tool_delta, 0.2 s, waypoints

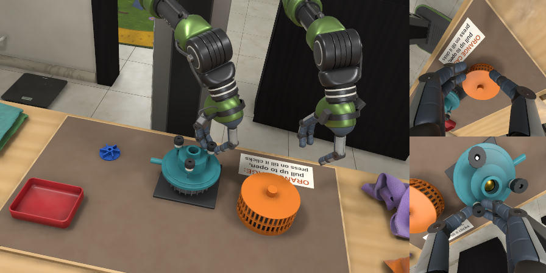R 92 612 681, -9 99 6, -81 -10 58, 14, tips 0 -16 145, 12 14 146, -12 16 146. L 322 570 649, -6 99 10, 48 12 -87, 41, tips 0 30 145, 12 -28 147, -12 -29 147. Base. Camera 740, 8 65 75, 99 -12 0

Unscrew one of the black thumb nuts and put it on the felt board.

R499501499499505451486t500507498i500497499m500495498 L500500500500500500501t500500500i500499500m500500500 B500500500
